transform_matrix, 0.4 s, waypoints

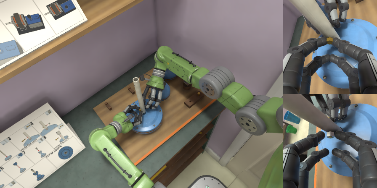R 553 -31 967, -36 75 -56, 82 -4 -57, 17, tips 18 -16 146, 18 17 146, -18 11 144, -18 -10 144. L 568 33 961, 23 -84 -49, -88 4 -48, 6, tips 18 10 146, 18 -12 146, -18 -4 145, -18 5 144. Base. Camera 130 231 1786, 50 -28 -82, -63 -77 -12
right matrix: 0.448 0.820 -0.356 0.553 0.665 -0.039 0.746 -0.031 0.598 -0.571 -0.563 0.967; gripper: 0.017; thumb: 0.018 -0.016 0.146; index: 0.018 0.017 0.146; middle: -0.018 0.011 0.144; ring: -0.018 -0.010 0.144
left matrix: -0.423 -0.876 0.234 0.568 -0.545 0.039 -0.837 0.033 0.724 -0.481 -0.494 0.961; gripper: 0.006; thumb: 0.018 0.010 0.146; index: 0.018 -0.012 0.146; middle: -0.018 -0.004 0.145; ring: -0.018 0.005 0.144
base: 0.000 0.000 0.000

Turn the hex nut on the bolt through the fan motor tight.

right matrix: 0.327 0.913 -0.243 0.556 0.668 -0.041 0.743 -0.031 0.668 -0.406 -0.624 0.965; gripper: 0.022; thumb: 0.018 -0.019 0.146; index: 0.018 0.019 0.146; middle: -0.018 0.019 0.146; ring: -0.018 -0.019 0.146
left matrix: -0.302 -0.941 0.152 0.567 -0.548 0.041 -0.836 0.033 0.780 -0.335 -0.528 0.960; gripper: 0.000; thumb: 0.019 -0.018 0.129; index: 0.019 0.031 0.115; middle: -0.018 0.032 0.118; ring: -0.018 -0.031 0.118
